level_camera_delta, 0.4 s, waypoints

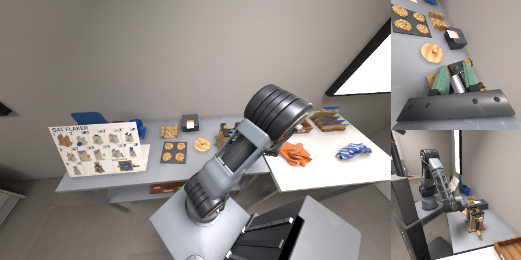R 200 541 432, -69 36 62, 23 -71 67, 30. Base. Head -44 49. Camera 742, 0 76 65, 100 0 0

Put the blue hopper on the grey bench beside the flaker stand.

R425485523526446464500 B500500500
